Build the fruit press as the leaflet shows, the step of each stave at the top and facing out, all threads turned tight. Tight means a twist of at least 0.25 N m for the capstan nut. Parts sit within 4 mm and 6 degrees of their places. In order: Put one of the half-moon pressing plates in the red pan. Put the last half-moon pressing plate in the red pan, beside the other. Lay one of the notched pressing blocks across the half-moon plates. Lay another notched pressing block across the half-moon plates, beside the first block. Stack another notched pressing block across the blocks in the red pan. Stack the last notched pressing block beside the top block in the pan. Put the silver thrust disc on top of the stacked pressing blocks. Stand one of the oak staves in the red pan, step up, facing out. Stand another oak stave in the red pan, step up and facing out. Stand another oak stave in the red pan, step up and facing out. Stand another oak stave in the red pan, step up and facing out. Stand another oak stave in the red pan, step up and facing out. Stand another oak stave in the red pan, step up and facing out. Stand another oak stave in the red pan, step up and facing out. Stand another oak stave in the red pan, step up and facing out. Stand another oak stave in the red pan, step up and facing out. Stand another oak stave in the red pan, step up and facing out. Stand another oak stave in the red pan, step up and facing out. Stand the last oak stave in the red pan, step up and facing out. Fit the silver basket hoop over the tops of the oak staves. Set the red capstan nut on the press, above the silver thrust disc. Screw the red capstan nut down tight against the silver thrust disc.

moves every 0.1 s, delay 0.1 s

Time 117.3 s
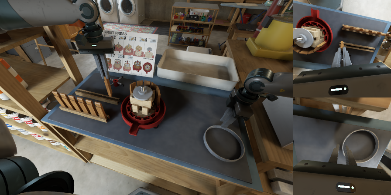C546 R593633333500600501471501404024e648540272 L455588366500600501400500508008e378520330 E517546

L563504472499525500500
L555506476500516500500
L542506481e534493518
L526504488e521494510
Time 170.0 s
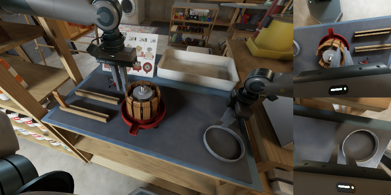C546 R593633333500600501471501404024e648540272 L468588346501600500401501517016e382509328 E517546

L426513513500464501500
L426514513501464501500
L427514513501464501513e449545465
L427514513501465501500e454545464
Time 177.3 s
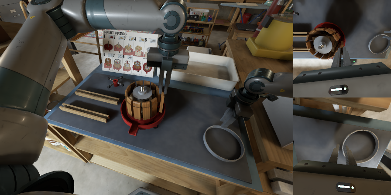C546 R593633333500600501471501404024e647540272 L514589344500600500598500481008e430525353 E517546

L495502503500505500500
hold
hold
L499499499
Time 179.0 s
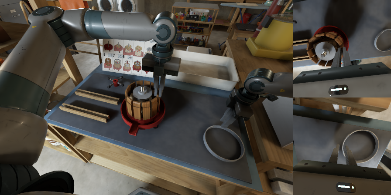C546 R593633333500600501471501404024e648540272 L511597347500600500596500470008e426531354 E517546

L499505499e500504501
Le501504501
L499501499
hold
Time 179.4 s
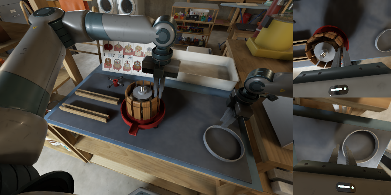C546 R593633333500600501471501404024e647540272 L511599347500600500596500470008e426532355 E517546

L499500499
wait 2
R499505499
R498512498
R498518497
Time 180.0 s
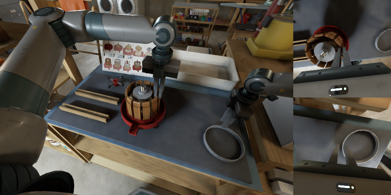C546 R593633333500600501471501404024e648540272 L511599347500600500596500470008e427532355 E517546

R498519497499500500500
R499513498
R499507499
hold
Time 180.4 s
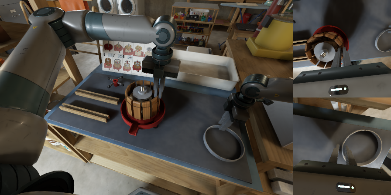C546 R593639332500600500471500404024e647543273 L511599347500600500596500470008e426532355 E517546

hold
R499499499500500500476 L499500499500500500510
L499500499500500500508
hold
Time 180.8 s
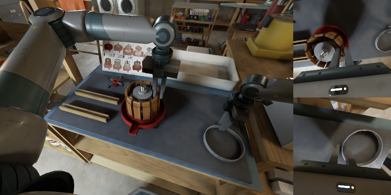C546 R593639332500600500471500404004e647543273 L511599347500600500596500470016e427532355 E517546

hold
L499497499
L499487499
R499497499 L498476501
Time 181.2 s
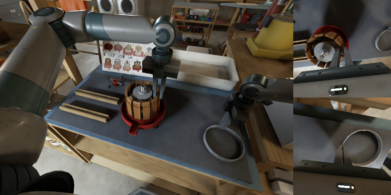C546 R593639332500600500471500404004e647543273 L511599347500600500596500470016e426532355 E517546

R498487500 L495468506
R497474501 L490468514
R489459505e494477505 L480473528
R479449509 L470480542500499500500
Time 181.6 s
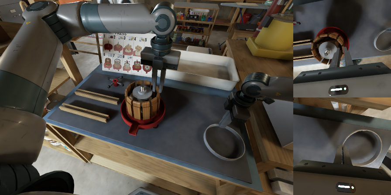C546 R592635332500600500471500404004e647542273 L509590349500600500596500470016e425528354 E517546

R465444515 L461490553500497500500e468503494
R455444520 L456500558500494500500e467508494
R449446522 L453509559500491500500e467512494
R445449523 L452516558500489500500e470516495
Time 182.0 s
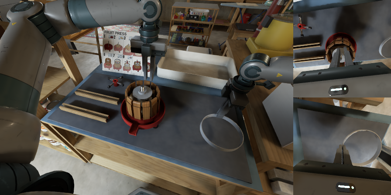C546 R583619337500600500471500404004e643533277 L499587365500600500596500474016e417528352 E517546

R443451524 L451523555501488500500e471519495
R441453524500500500500 L451528552501487500500e473521495
R440455525 L451533549501487500500e475523495
R439457524 L450538546501486500540e477523495
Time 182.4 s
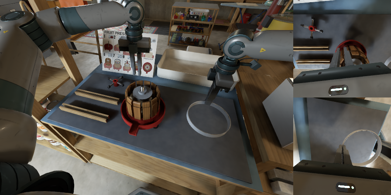C546 R566605345500600500471500404004e631524289 L484594382500600499599499486016e407533350 E517546

R438459525 L450540544501487500540
R437460525 L450542541501487500521
R436462525 L450543540501487501500
R435463525 L450544540501487501500
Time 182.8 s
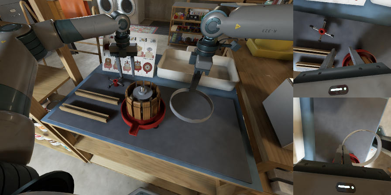C546 R544591354501600500471500404004e611515301 L467609398501600499600499502057e398542347 E517546

R434467526 L451543540501486501500
R434471526 L452542541501487500500
R432478527e427495525 L454539539501489500500e501519501
R432486526 L459535536501492500500
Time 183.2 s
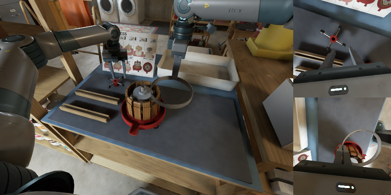C546 R524582363501600500471500404004e590512310 L452622411501600499599500516057e396550347 E517546

R434498525 L471524525
R440509522
R453521517
R468527512
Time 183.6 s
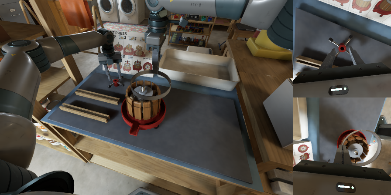C546 R505583370501600500471500404004e570514315 L445629417501600499598499520057e397552347 E517546

R482523506
hold
hold
R500500498
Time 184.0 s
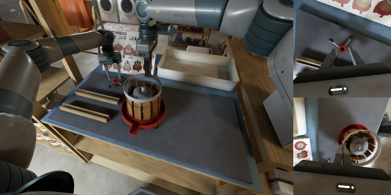C546 R500589372500600500471501404004e566518317 L445629417500600500598500520057e397552347 E517546

hold
R501499498499500500500
hold
hold
hold
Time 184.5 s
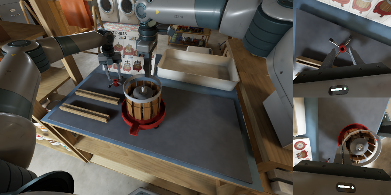C546 R500590372501600500471500404004e565519317 L445629417500600500598500520057e397552347 E517546

hold
R501498497 L501498498
L502498498
R502498497
L502498498
hold
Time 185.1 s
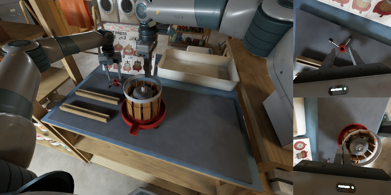C546 R500590372501600500471500404004e566518317 L445629417500600500598500520057e397552347 E517546

hold
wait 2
R501500497
R501502496499500501500
R501504496
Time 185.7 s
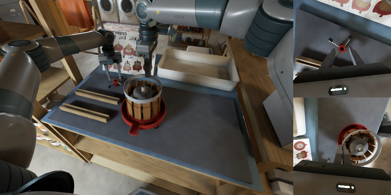C546 R500590372501600500471500404004e566519317 L445629417500600500598500520057e397552347 E517546

R501505497
R501506497500500500500
R500506498501500500500
R500506498
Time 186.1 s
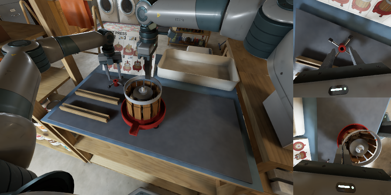C546 R500592371500600500471500404004e567519317 L445629417500600500598500520057e397552347 E517546

R501506498501500500500
R501505498501500500500
R501503498
R501501498
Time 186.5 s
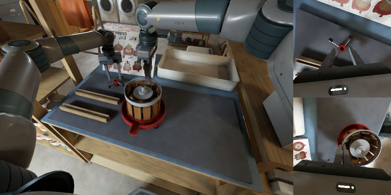C546 R500594371501600502471502404004e567520318 L445629417500600500598500520057e397552347 E517546

hold
hold
hold
R501499498500500500510
R500499498500500500507
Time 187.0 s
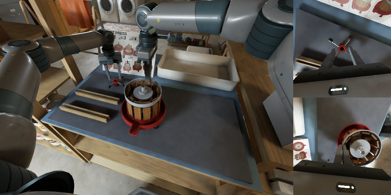C546 R500595371501600502471502404004e568520318 L445629417500600500598500520057e397552347 E517546

hold
hold
hold
hold
L501507499
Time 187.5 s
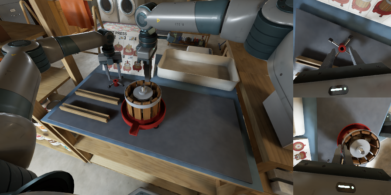C546 R500595371501600502471502404011e567520318 L445629417500600500598500520057e397552347 E517546

L501517499
L500525499
R501499499 L500526499500499501500
L500519499
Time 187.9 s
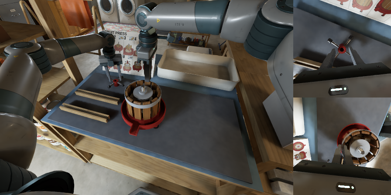C546 R500595371501600502471502404011e567520318 L445634417500600500598500520057e397555347 E517546

hold
hold
hold
hold
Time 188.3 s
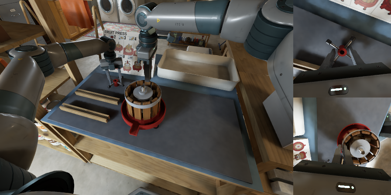C546 R500595371501600502471502404011e567520318 L445638417500600500598500521057e398557347 E517546

L501499499500500500460
L501499499500500500460
L501499499500500500460
hold
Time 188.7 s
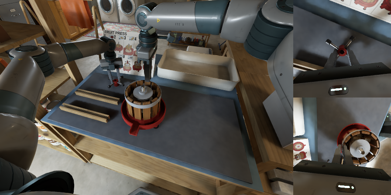C546 R500595371501600502471502404011e567520318 L445638417500600500598500521037e398557347 E517546

R503493498
R506483498
R515474497
R528470496
R544472495 L502491497
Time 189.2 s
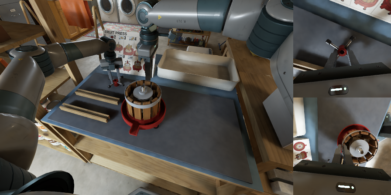C546 R502591371501600502471502404011e569519317 L445638417500600500598500521037e398557347 E517546

R557478494e545487487 L504476495
R567485493 L510459487
R572490491 L517444477
R574494490 L525438466e491471495
